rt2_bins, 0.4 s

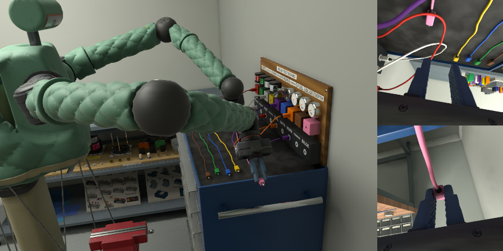R 697 -520 55, -11 -69 -72, 99 -16 0, 14. L 791 -54 116, 18 67 -72, -97 26 0, 28. Camera 292 -1282 587, 22 90 -37, 96 -28 -10

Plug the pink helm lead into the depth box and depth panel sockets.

0 126 118 128 128 128 128 255 128 127 78 128 127 138 190
